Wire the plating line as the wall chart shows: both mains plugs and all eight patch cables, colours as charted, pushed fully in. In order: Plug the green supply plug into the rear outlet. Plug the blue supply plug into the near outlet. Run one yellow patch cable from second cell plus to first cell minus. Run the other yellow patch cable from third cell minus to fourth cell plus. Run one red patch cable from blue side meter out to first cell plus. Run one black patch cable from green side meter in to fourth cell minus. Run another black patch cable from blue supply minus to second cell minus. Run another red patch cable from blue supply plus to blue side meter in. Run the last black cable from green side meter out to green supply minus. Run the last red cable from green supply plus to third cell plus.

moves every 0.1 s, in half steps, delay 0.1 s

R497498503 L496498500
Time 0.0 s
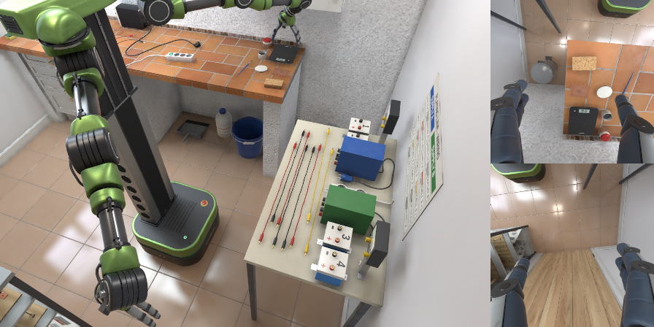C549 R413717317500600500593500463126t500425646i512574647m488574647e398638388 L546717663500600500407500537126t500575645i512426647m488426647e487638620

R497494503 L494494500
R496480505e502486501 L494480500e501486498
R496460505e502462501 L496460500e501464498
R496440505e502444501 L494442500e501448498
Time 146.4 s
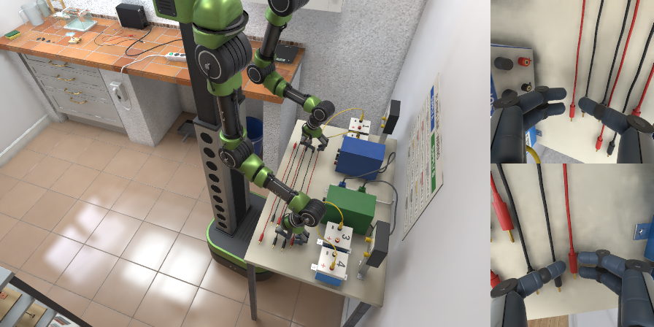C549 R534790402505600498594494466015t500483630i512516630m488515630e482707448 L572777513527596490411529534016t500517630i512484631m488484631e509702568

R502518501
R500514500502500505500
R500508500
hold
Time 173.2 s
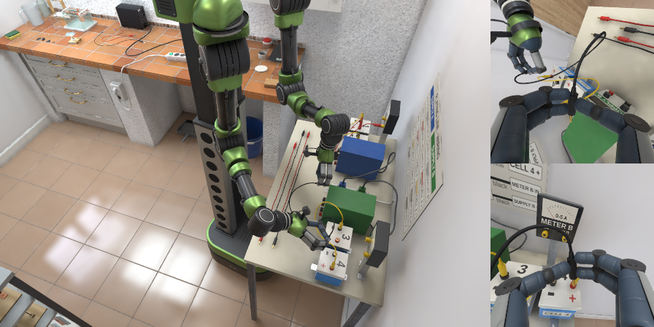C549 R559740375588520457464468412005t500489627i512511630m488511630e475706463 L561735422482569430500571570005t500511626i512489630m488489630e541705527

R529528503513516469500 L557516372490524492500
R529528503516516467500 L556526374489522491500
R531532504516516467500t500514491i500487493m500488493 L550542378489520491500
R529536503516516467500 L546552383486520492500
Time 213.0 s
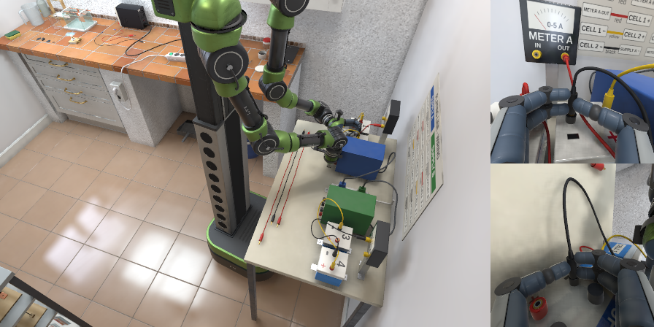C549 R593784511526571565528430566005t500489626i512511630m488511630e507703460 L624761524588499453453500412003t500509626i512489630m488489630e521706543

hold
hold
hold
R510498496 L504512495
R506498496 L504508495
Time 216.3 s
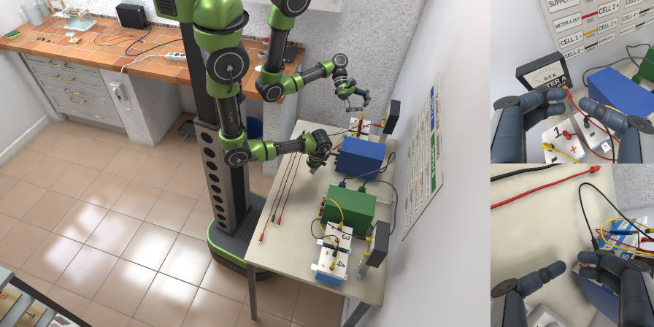C549 R574775491539576552555435552015t500483629i512515631m488515630e481707451 L622728527568543441428530438015t500517629i512485630m488485630e516706540

R447496446500536506500 L491502459549514503500
R449498445498536506500 L481516456548516500500
R449500445498538506500 L469524455548518500500
R448500442497538507500 L458530459548520500500
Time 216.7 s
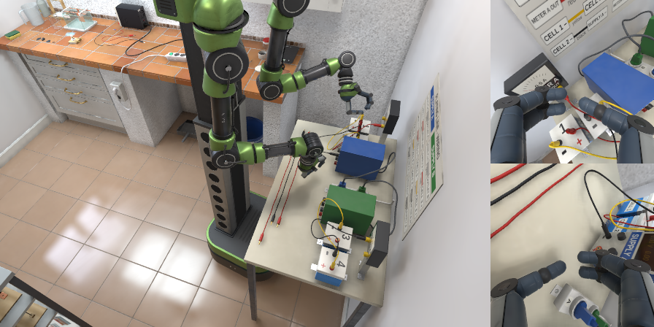C549 R566774482545578543567438541015t500483629i512515631m488515630e470707449 L621729521563559450423544454015t500517629i512485630m488485630e516706544

R446498441497540507500 L445530466548520500500
R446496443497540507500 L433530474548520500500
R442494442497542507500 L418528484547520502500
R436492439497544507500 L407526494547520502500
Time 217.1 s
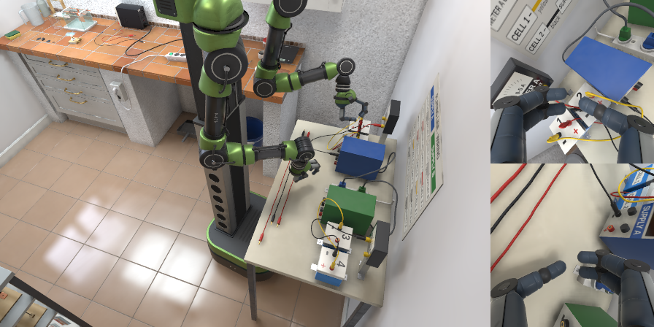C549 R558774472550580532577442526015t500483629i512515631m488515630e461705448 L613735516558571461419553475015t500517629i512485630m488485630e512705548

R431488437494548508500 L395526509546520499500
R427488435494548508500 L389528523544520499500
R427488435494550508500 L385536537542522498500
R427488435495550507500 L385544548540524497500
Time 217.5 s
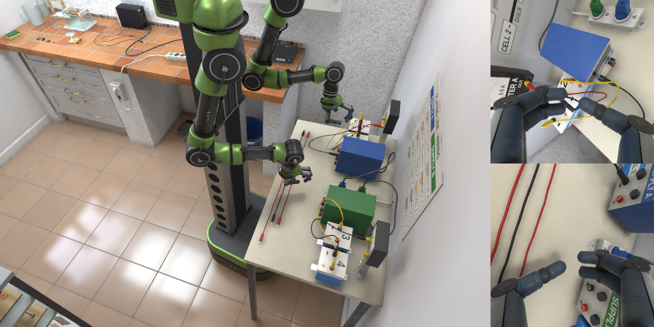C549 R547773460553584514584446504015t500483629i512515631m488515630e447702449 L594740518554580475417556501015t500517629i512485630m488485630e498700559

R427488435493552506500 L391556559536526496500
R428490438493552506500 L399564567534528497500
R428490438493550506500 L409570573532528496500
R430490439492550508500 L419572575531528498500
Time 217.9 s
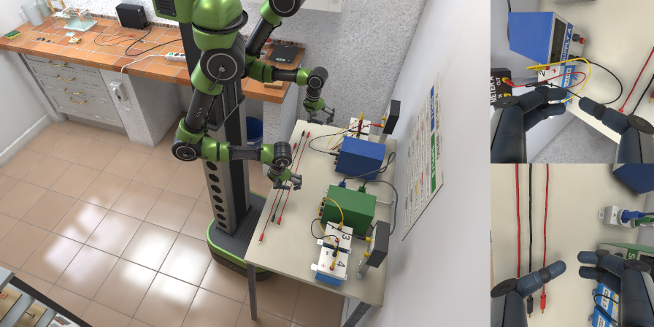C549 R537771451552585499584448485015t500483629i512515631m488515630e439698452 L579748526553583482420556521015t500517629i512485630m488485630e487693568

R433488442492550508500 L431570573529528499500
R437488448492546508500 L443564572526524500500
R448490457493538506500 L457550558522520500500
R461492469494528504500 L470536542515514500500
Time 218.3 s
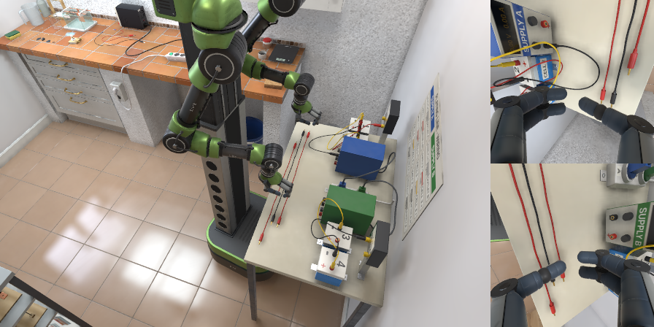C549 R526769442546587483580451465015t500483629i512515631m488515630e432694458 L568759538551585487425552541015t500517629i512485630m488485630e478685573

R477496482 L482520523
hold
hold
R501500498500502500500
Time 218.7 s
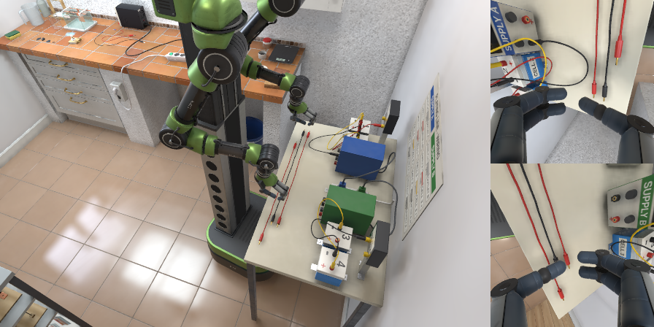C549 R522769438543587477577451459015t500483629i512515631m488515630e429692461 L565762542551585489427550547015t500517629i512485630m488485630e474682573

hold
hold
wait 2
R503500499 L502500501
L504500500
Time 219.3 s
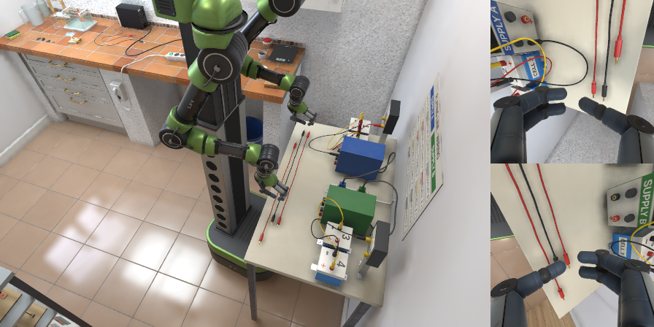C549 R522769438543587477576451458015t500483629i512515631m488515630e429692461 L565763542551585489427549547015t500517629i512485630m488485630e474682573

hold
hold
hold
hold
R502500501 B499495504
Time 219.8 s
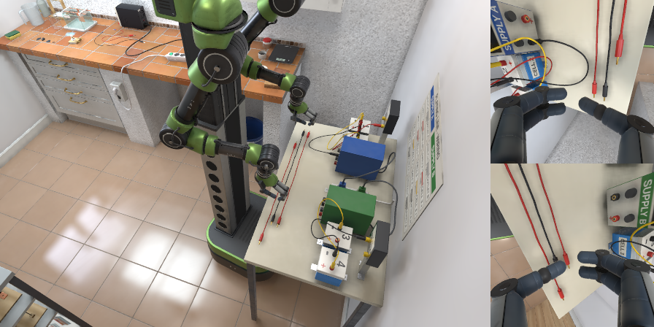C549 R522769438543587477576451458015t500483629i512515631m488515630e429692461 L565763542551585489427549547015t500517629i512485630m488485630e474682572

B497484516
B495469532
B493459542
B493457543
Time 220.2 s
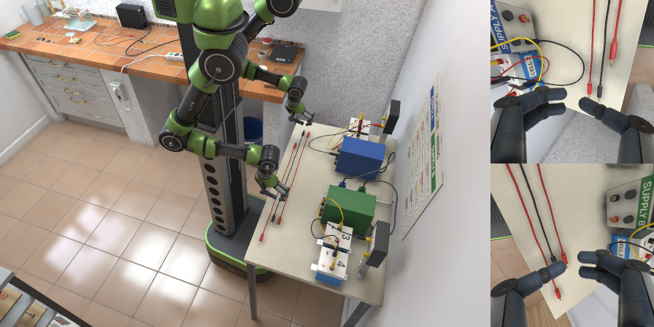C549 R522768436544587478578451462015t500483629i512515631m488515630e428692453 L561763542551586491424549543015t500517629i512485630m488485630e467682566

B494465535
B497479521
hold
L515508517
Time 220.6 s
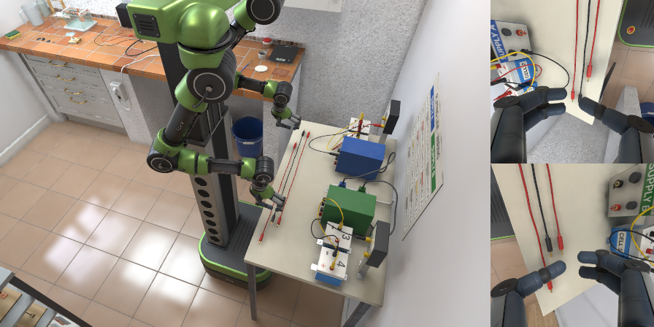C549 R518769425547587484581451469015t500483629i512515631m488515630e424692436 L545762534552585497421550536015t500517629i512485630m488485630e452682552

hold
hold
hold
hold
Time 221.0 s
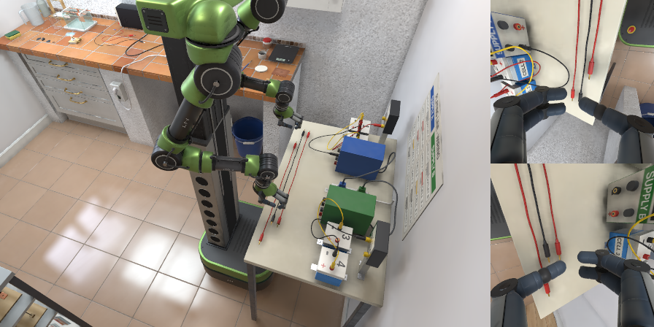C549 R521768428546587483582451470015t500483629i512515631m488515630e425692435 L548763537552586497420549535015t500517629i512485630m488485630e453682552

hold
hold
hold
hold
